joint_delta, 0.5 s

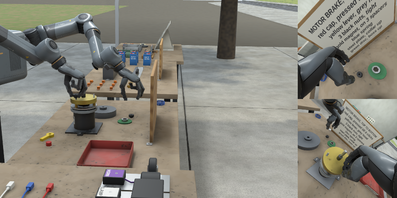R joints 123 65 -123 127 66 -33 72, 546 -43 172, 0 1 -100, 88 48 1, 16, tips 17 28 123, 25 62 125, 6 61 124, -13 42 57. L joints 98 69 -111 106 59 -53 90, 664 240 109, 0 0 -100, -95 -30 0, 48, tips 17 -15 123, 27 -79 124, 6 -79 124, -13 -40 67. Torso joints 542. Base. Camera 1489 -1343 591, -40 87 -27, 91 42 1

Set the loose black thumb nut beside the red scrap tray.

R512503504500524495485485t502516496i499491497m500492496r500501499 L500500500501500500501501t500500500i500500500m500500500r500500499 B500500500
